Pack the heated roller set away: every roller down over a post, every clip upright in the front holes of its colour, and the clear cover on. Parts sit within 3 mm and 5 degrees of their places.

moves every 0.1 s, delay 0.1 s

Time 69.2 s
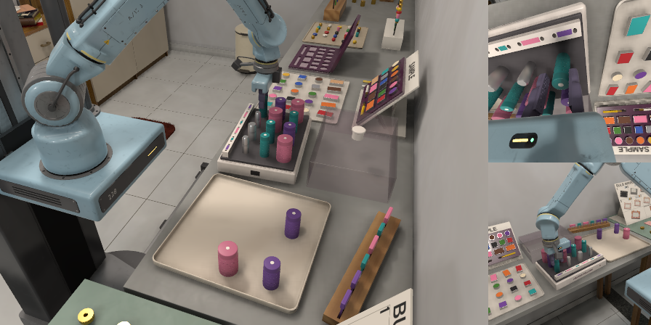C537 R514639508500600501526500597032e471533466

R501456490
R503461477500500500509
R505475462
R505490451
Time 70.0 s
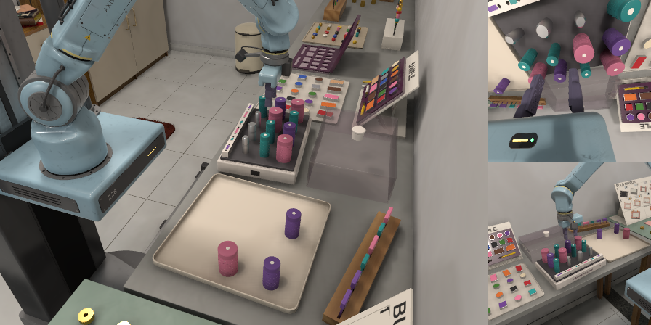C537 R518623478500600500526500597041e462521448

R506509447
R507509447e503503470
R506509447e503505470
R506509447e502505472
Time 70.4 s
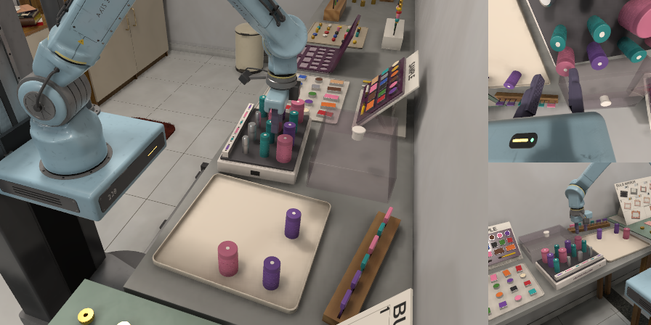C537 R521626454500600500526500597041e463521436

R506509447e502507472
R507509447
R507509447
R507509446
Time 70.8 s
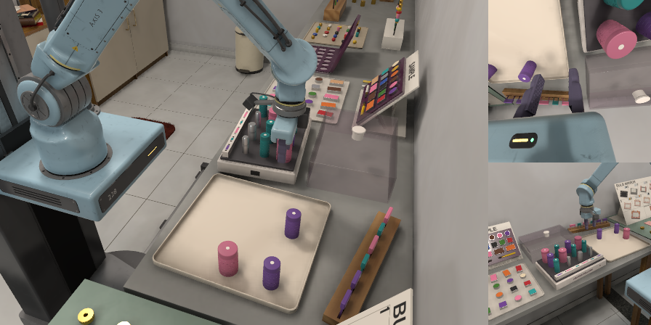C537 R524630431500600500526500597041e464524423

R506510446
R506512448
R505519461
R503524474
